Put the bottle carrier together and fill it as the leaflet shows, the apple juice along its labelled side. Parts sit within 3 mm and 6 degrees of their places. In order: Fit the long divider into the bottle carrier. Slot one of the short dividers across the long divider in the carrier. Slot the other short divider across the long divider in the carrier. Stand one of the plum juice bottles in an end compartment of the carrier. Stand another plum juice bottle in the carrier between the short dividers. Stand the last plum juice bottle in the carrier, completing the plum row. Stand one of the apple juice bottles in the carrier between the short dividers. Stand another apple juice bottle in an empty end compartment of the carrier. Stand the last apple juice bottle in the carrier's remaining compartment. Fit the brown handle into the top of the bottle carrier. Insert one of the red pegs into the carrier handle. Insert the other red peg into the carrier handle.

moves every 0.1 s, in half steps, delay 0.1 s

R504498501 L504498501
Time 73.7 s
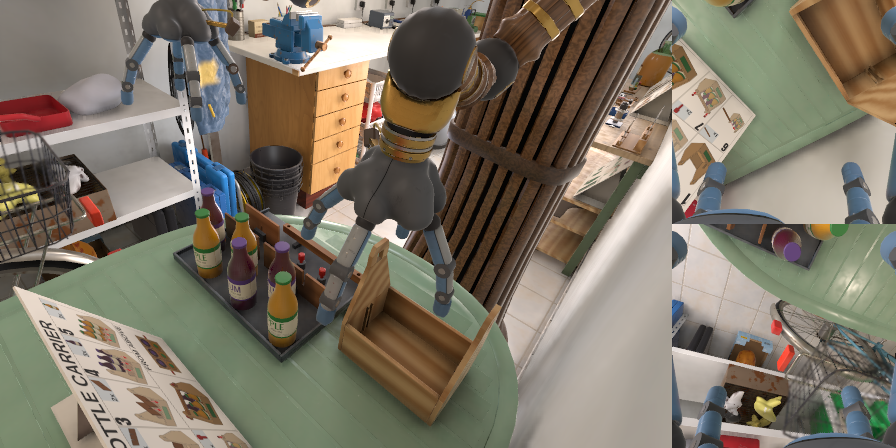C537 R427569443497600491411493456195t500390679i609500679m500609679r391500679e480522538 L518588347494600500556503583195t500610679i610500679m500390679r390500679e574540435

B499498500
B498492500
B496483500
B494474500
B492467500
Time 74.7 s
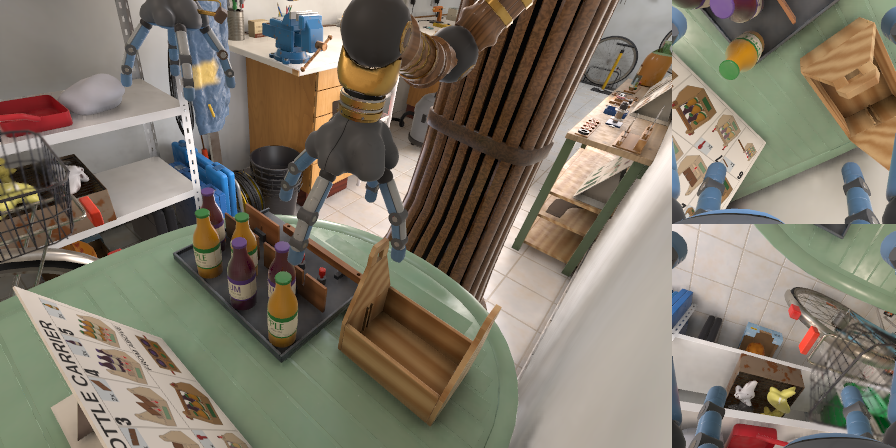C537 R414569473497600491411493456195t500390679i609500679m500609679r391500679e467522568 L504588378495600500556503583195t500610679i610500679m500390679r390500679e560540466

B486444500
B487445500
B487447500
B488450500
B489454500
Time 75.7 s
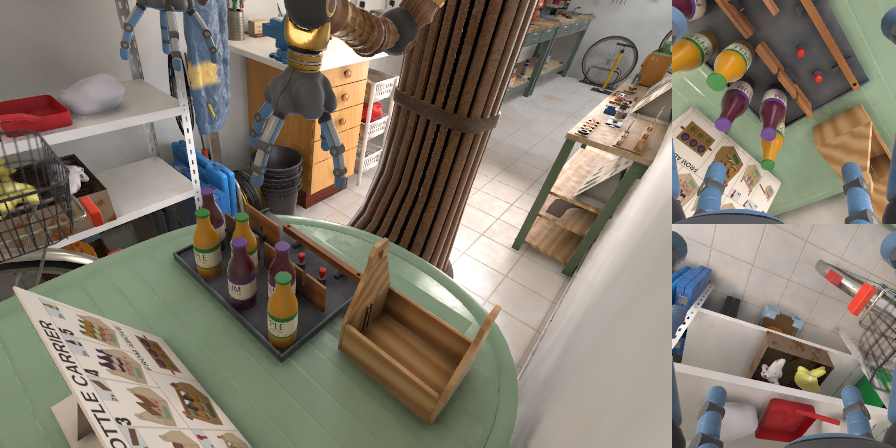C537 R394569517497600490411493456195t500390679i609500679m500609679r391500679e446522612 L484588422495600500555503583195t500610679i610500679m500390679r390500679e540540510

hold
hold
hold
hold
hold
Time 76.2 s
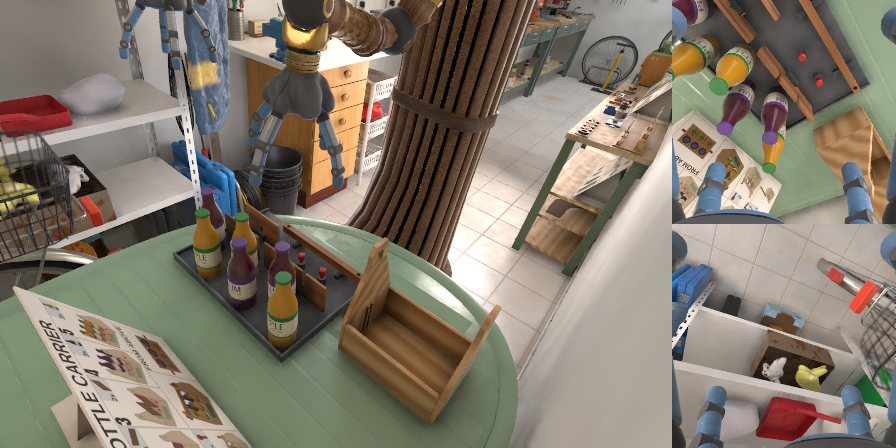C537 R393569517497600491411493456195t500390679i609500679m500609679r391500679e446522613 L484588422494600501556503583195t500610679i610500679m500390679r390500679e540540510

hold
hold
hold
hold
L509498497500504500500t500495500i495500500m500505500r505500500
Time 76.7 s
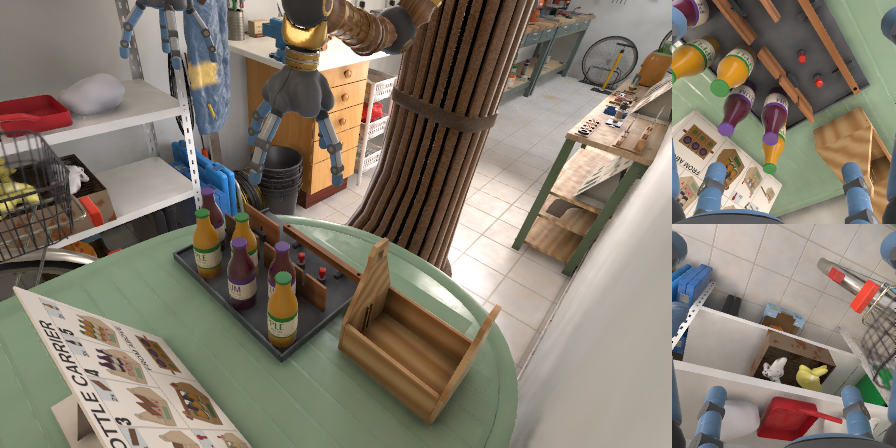C537 R393569518497600491411493456195t500390679i609500679m500609679r391500679e446522613 L484588423495600500556503583195t500610679i610500679m500390679r390500679e540540511

L513496496498510502500t500490500i490500500m500510500r510500500
L512498488496518501500t500489500i488500500m500512500r512500500
L509502481496522499500t500491500i489500500m500511500r511500500
L510504477496524497500t500494500i489500500m500511500r511500500
L510504477496524497500t500495500i489500500m500511500r511500500
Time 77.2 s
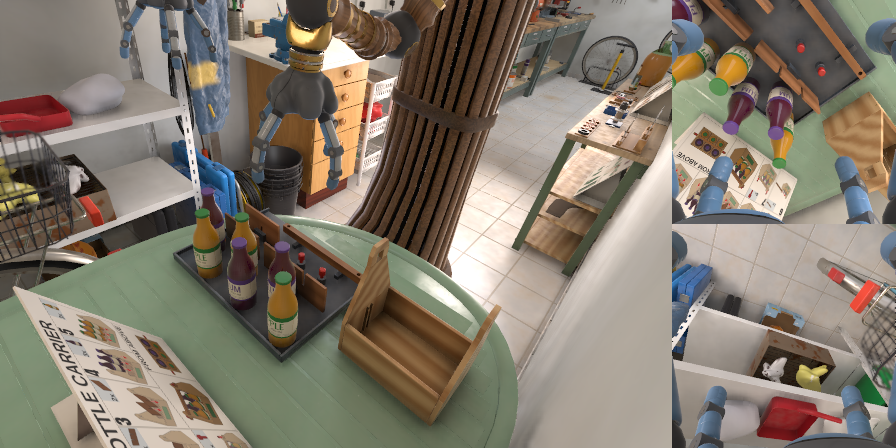C537 R393569518497600491411493456195t500390679i609500679m500609679r391500679e446522613 L486588419495600498569505572169t500595679i593500679m500407679r407500679e542542507

L510504477494524499500t500494500i489500500m500511500r511500500
L510504479494524501500t500493500i489500500m500511500r511500500
L509502481496522501500t500492500i489500500m500511500r511500500
L509502481496520499500t500492500i489500500m500511500r511500500
L507502481496520499500t500491500i488500500m500512500r512500500
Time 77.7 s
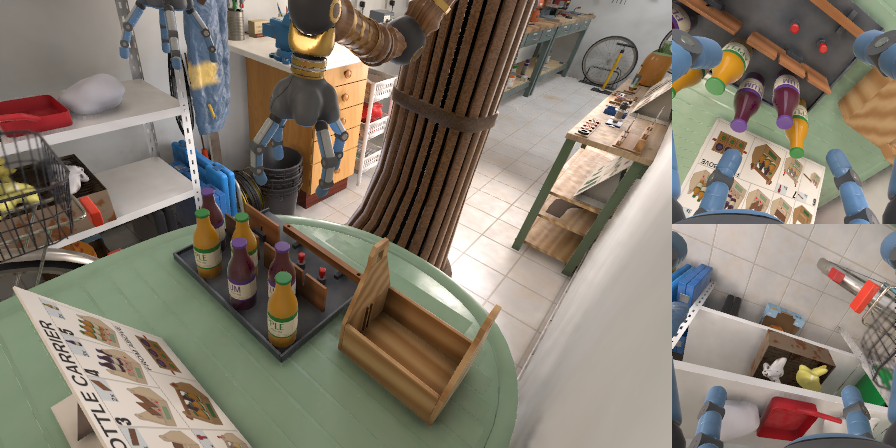C537 R393569518497600491411493456195t500390679i609500679m500609679r391500679e446522613 L488590413495600495583507555141t500584679i576500679m500424679r424500679e545544503

L507504481496520501500t500491500i488500500m500512500r512500500
L509504483496518501500t500491500i488500500m500512500r512500500
L509502483496518501500t500491500i488500500m500512500r512500500
L509502483496518501500t500490500i488500500m500512500r512500500e499500492
L509502485496516499500t500489500i488500500m500512500r512500500
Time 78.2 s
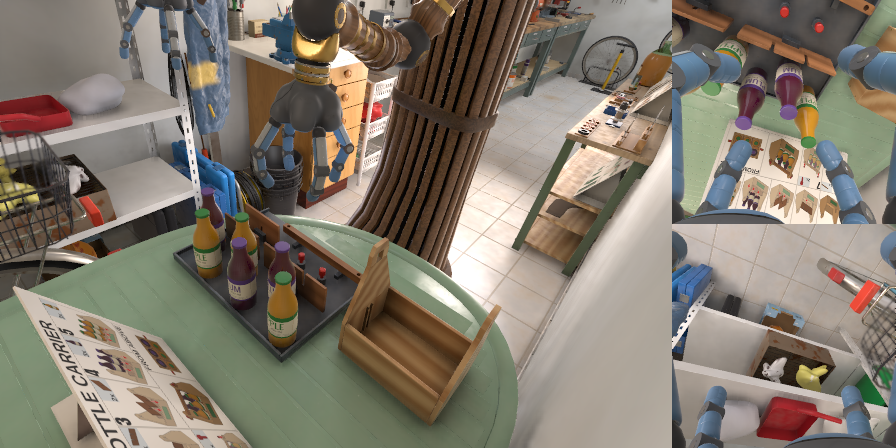C537 R393569518497600491411493456195t500390679i609500679m500609679r391500679e446522613 L489591408494600492592509538109t500570679i559500679m500441679r441500679e547545500

L506500487496516499500t500488500i487500500m500513500r513500500
L509502485496516501500t500488500i487500500m500513500r513500500
L509502485496514501500t500487500i487500500m500513500r513500500
L508502487498514502500t500487500i487500500m500513500r513500500
L506502487498514502500t500487500i487500500m500513500r513500500
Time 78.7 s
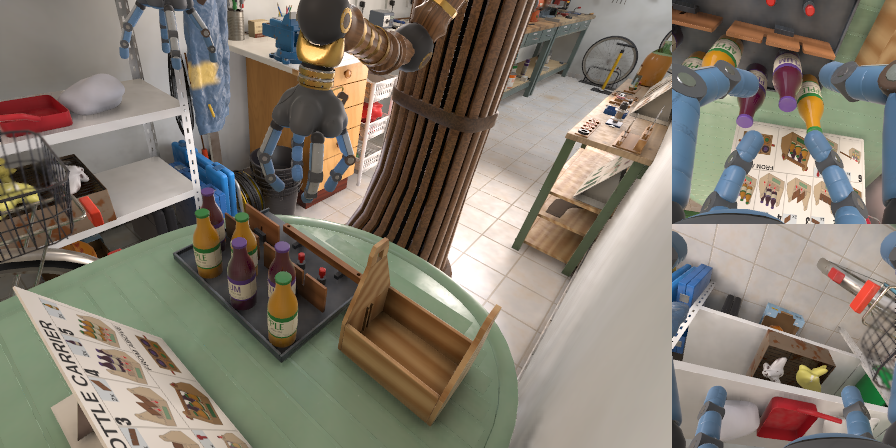C537 R393569518497600491411493456195t500390679i609500679m500609679r391500679e446522613 L490592404492599490597510524070t500550679i540500679m500460679r460500679e549546497

L506502487498514502500t500487500i487500500m500513500r513500500
L508500489498514502500t500487499i493500499m500506499r506500499
L508500489496512501500t500487499i493500499m500507499r507500499
L506502489496512501500t500487500
L506502489498512502500t500499499i494500498m500506498r506500498
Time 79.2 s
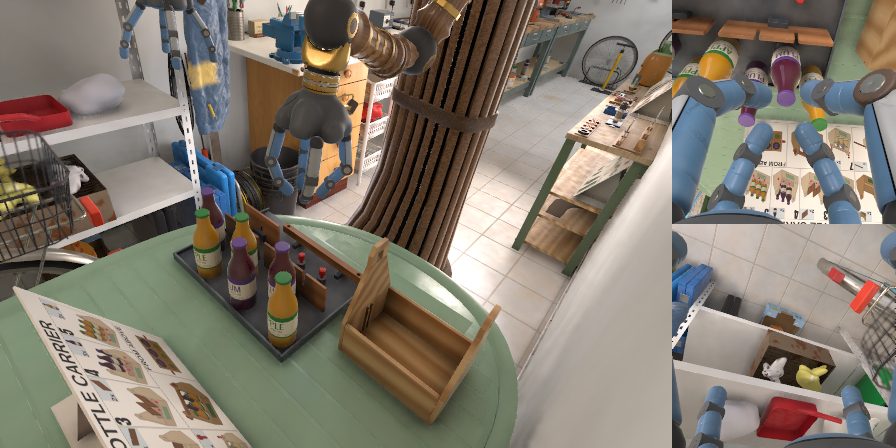C537 R393569518497600491411493456195t500390679i609500679m500609679r391500679e446522613 L491592400490599488599511511036t500529679i526500679m500473679r473500679e552547495

L506500489498510502500t500499500i498500500m500502500r502500500
L506500491498508502500t500499500
Lt500492498i495500497m500506497r506500497
L504500501500502500500t500499500i501500500m500500501r500500501
Lt500499500i499500500m500501500r501500500
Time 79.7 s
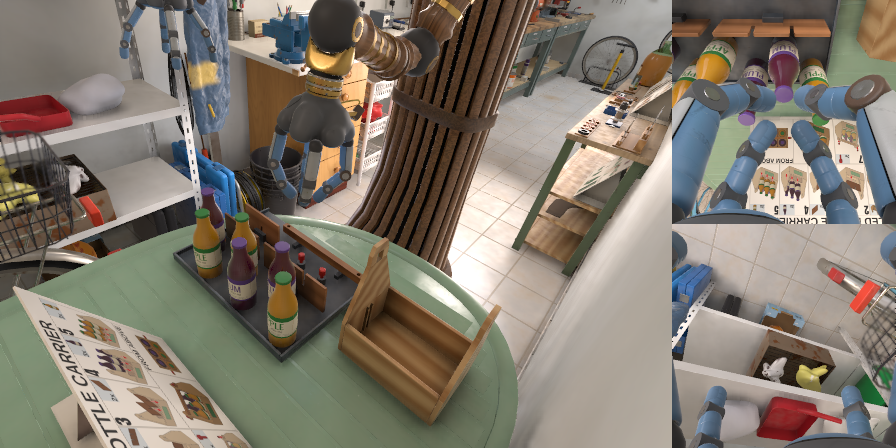C537 R393569518497600491411493456195t500390679i609500679m500609679r391500679e446522613 L491593399489599488599512504026t500524677i522500677m500479677r479500677e552547494

Lt500497499i494500498m500505498r505500498
Lt500500501i501500501m500500499r500500499
Lt500500501i503500501m500497501r497500501
L504498499i505500502
L506498499
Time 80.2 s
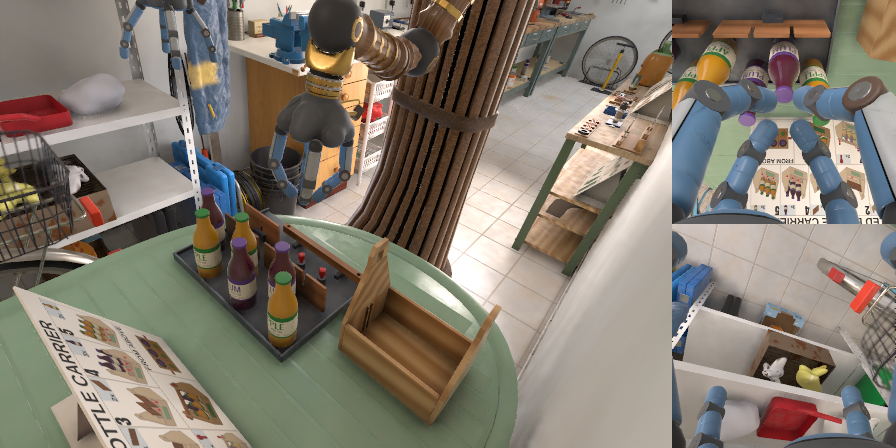C537 R393569518497600491411493456195t500390679i609500679m500609679r391500679e446522613 L492593399489599488599512504029t500525679i524500678m500477678r477500678e552547494

hold
hold
hold
R504500501 L504502501
R504510501e497510495 L504510501e490506500
R504522501e497522495 L502522500e490520500
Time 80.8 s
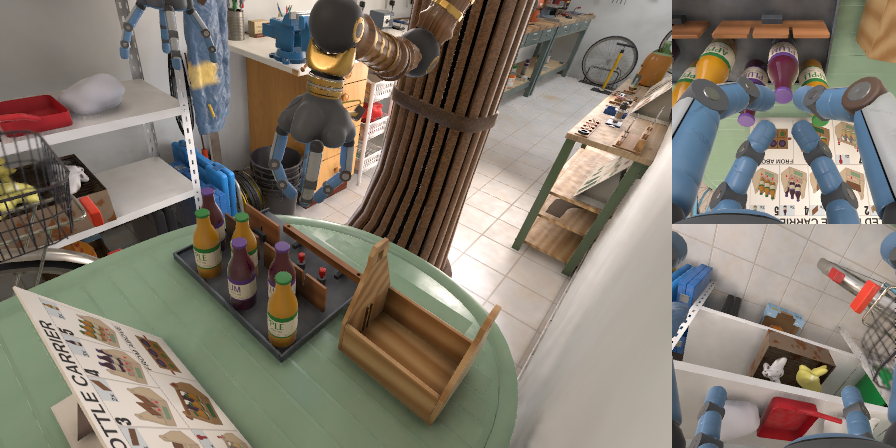C537 R393570518497600491411493456195t500390679i609500679m500609679r391500679e446523613 L492594399489599488599512504029t500525679i524500678m500476679r476500679e552548494

R502534500e497534495 L502534500e492532497
R502542498e499540494 L502544500e496538497
R504550499e501542494 L502550500e498540498
R504544501e499540496 L502546500e496538497
R502536500e497538495 L504540499e494538497
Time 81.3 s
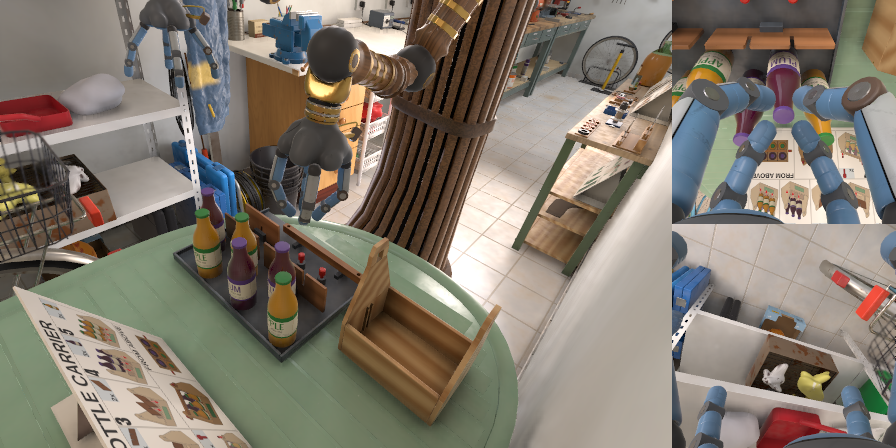C537 R393583518497600491411493456195t500390679i609500679m500609679r391500679e447534613 L492606399489599488599512504029t500525679i524500678m500476679r476500679e553559495

R502536500e495538495 L504538501e494538497
R504538501e497538495 L504538501e494538497
R504538501e497538495 L502538500e494536497
R502538498e497538495 L502538498e494536497
R502536498e497538495 L502538498e494536497
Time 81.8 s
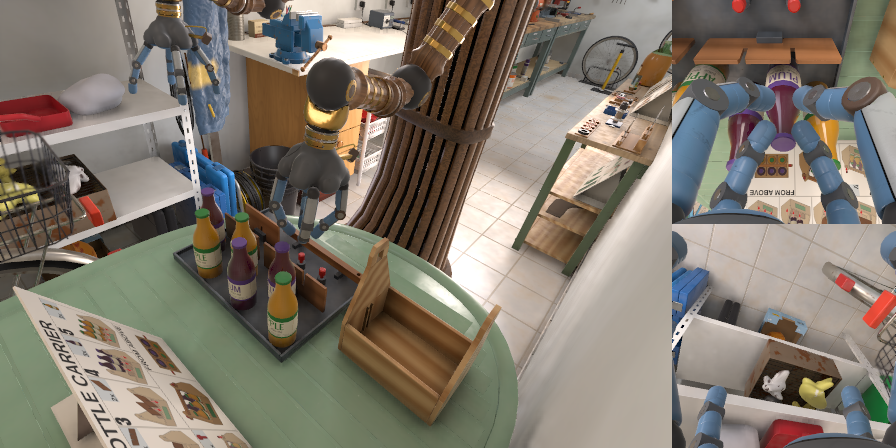C537 R393594518497600491411493456195t500390679i609500679m500609679r391500679e447545613 L492617399489599488599512504029t500525679i524500678m500476679r476500679e553570494

R504534501e497536495 L502538500e494536499
R504536501e497536495 L504538501e494536499
R502538500e497538495 L504538501e494538497
R502538498e497538495 L502538500e494538497
R504534499e495536495 L502536500e494536497
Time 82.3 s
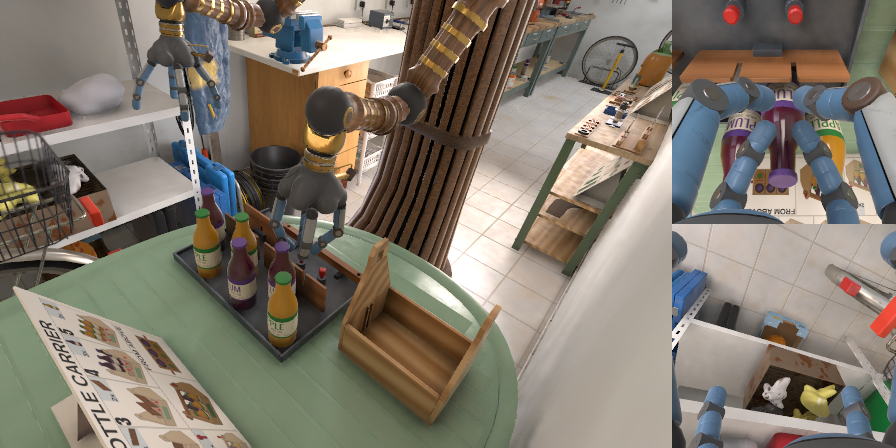C537 R393605518497600491411493456195t500390679i609500679m500609679r391500679e447557613 L492628399489599488599512504029t500525679i524500678m500476679r476500679e553581494

R504526501e492532497 L502528500e490534498
R502514500e494522497 L504514501e490522498
R502502500
hold
hold
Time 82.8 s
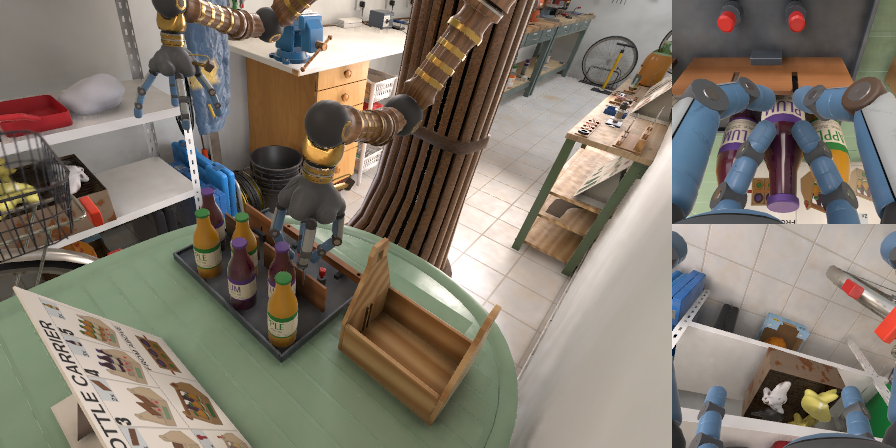C537 R393609518497600491411493456195t500390679i609500679m500609679r391500679e446561613 L492632399489599488599512504029t500525679i524500678m500476679r476500679e552587495

hold
hold
L500510500
L500520500
L502526500
L502528500
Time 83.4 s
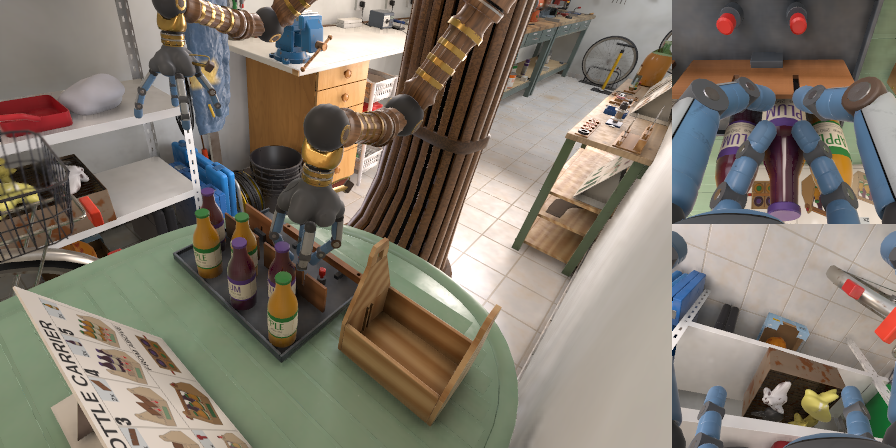C537 R393609518497600491411493456195t500390679i609500679m500609679r391500679e446561613 L492635399489599488599512504029t500525679i524500678m500476679r476500679e553587495

L504528501
L504526501500500502500
L502522500
L502516500
L502508500
